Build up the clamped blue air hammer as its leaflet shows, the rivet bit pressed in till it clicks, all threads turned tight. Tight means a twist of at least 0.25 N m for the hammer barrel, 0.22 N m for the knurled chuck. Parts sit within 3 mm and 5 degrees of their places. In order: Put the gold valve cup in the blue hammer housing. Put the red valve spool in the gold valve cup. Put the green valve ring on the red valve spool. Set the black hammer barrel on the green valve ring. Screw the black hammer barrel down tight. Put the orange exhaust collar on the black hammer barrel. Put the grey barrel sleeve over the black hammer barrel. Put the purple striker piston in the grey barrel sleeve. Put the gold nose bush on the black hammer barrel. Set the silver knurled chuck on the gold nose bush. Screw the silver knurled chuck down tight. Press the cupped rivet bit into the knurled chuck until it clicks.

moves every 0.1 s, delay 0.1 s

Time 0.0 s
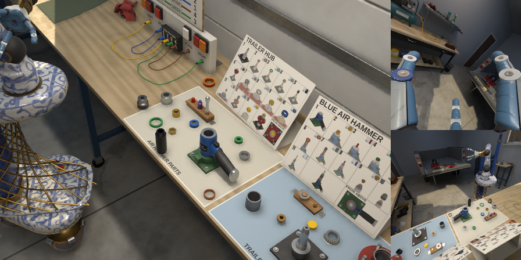C543 R354673537502508400400492497142t500418647i571541647m429541647e274659616

hold
R500497500
R500491500e500491500
R500483500e500482500
R500477500e500478500
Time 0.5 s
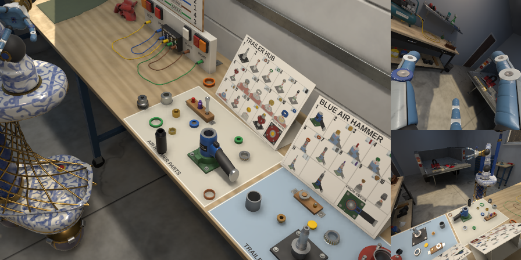C543 R354670537502508400400492497142t500418647i571541647m429541647e274658616

R500473500e500479500
R500476500e500479500
R500479500e500479500
R500482500e500479500
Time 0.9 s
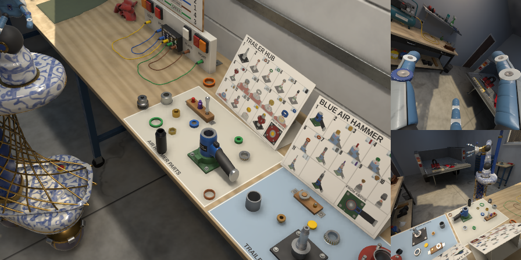C543 R354660537502508400400492497142t500418647i571541647m429541647e274648616

R500489500e501482500
hold
hold
hold
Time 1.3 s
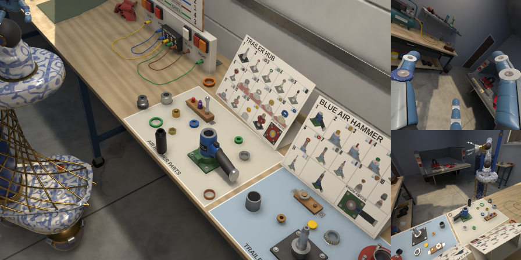C543 R354656537502508400400492497142t500418647i571541647m429541647e274641616

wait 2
R501499500
R503499500499500501500
R508498502497500503500e509495505
R514498503496500505500e517491510
